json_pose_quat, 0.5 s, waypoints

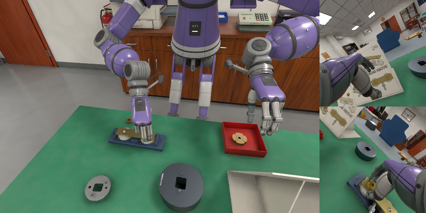R 522 -120 60, -1 -2 -100, 95 31 -1, 35, tips 14 22 124, 24 72 126, 6 71 125, -10 41 62. L 530 218 172, 42 2 -91, -88 -22 -41, 66, tips 15 -6 124, 24 -87 126, 6 -87 125, -10 -40 66. Base. Camera 912 40 534, -74 -20 -65, -22 97 -5
{"right": {"position": [0.522, -0.120, 0.060], "rotation": [0.004, 0.586, 0.810, -0.011], "gripper": 0.035, "thumb": [0.014, 0.022, 0.124], "index": [0.024, 0.072, 0.126], "middle": [0.006, 0.071, 0.125], "ring": [-0.010, 0.041, 0.062]}, "left": {"position": [0.530, 0.218, 0.172], "rotation": [0.143, -0.764, 0.608, -0.161], "gripper": 0.066, "thumb": [0.015, -0.006, 0.124], "index": [0.024, -0.087, 0.126], "middle": [0.006, -0.087, 0.125], "ring": [-0.010, -0.040, 0.066]}, "base": [0.000, 0.000, 0.000]}

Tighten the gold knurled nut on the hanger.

{"right": {"position": [0.523, -0.121, 0.061], "rotation": [0.001, 0.155, 0.988, -0.004], "ring": [-0.010, 0.041, 0.065]}, "left": {"rotation": [0.141, -0.766, 0.606, -0.163], "middle": [0.006, -0.086, 0.125], "ring": [-0.010, -0.040, 0.065]}, "base": [-0.001, 0.000, -0.001]}
